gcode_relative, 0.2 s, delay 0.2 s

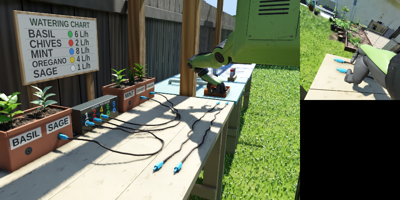R 356 -602 52, -10 -20 -97, -99 15 7, 14, tips 17 26 106, 17 67 108, 6 44 74, -10 40 66. Base. Camera -26 654 370, 53 -81 -26, -84 -55 0

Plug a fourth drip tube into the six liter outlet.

G91 G1 X-1.0 Y-2.5 Z-16.8 A-2.1 B-1.0 C3.2 S14.0
